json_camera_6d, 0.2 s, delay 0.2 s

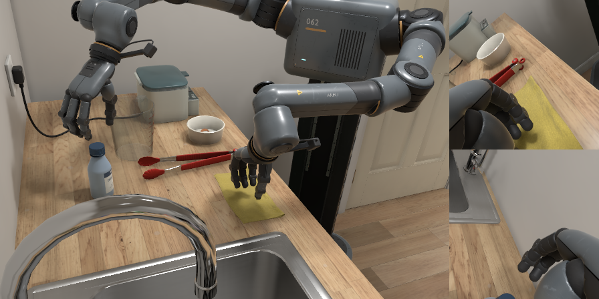R -271 -51 862, -5 86 51, -49 42 -76, 56, tips 16 10 124, 27 83 124, 6 83 124, -16 82 121. L 67 86 930, -3 87 49, 35 47 -81, 31, tips 17 -23 124, 26 -71 124, 6 -71 124, -15 -71 121. Camera 585, 5 -86 -50
{"right": {"position": [-0.271, -0.051, 0.862], "rotation": [0.869, 0.286, -0.404, -0.492, 0.422, -0.761], "gripper": 0.056, "thumb": [0.016, 0.010, 0.124], "index": [0.027, 0.083, 0.124], "middle": [0.006, 0.083, 0.124], "ring": [-0.016, 0.082, 0.121]}, "left": {"position": [0.067, 0.086, 0.930], "rotation": [0.934, -0.145, 0.325, 0.355, 0.466, -0.811], "gripper": 0.031, "thumb": [0.017, -0.023, 0.124], "index": [0.026, -0.071, 0.124], "middle": [0.006, -0.071, 0.124], "ring": [-0.015, -0.071, 0.121]}}

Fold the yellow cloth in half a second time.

{"right": {"position": [-0.269, -0.051, 0.862], "rotation": [0.869, 0.286, -0.403, -0.492, 0.421, -0.762], "gripper": 0.055, "thumb": [0.017, 0.011, 0.123], "index": [0.027, 0.083, 0.124], "middle": [0.006, 0.083, 0.124], "ring": [-0.016, 0.082, 0.121]}, "left": {"position": [0.066, 0.084, 0.933], "rotation": [0.934, -0.145, 0.326, 0.355, 0.465, -0.811], "gripper": 0.031, "thumb": [0.017, -0.023, 0.123], "index": [0.025, -0.071, 0.124], "middle": [0.006, -0.071, 0.125], "ring": [-0.015, -0.071, 0.122]}}
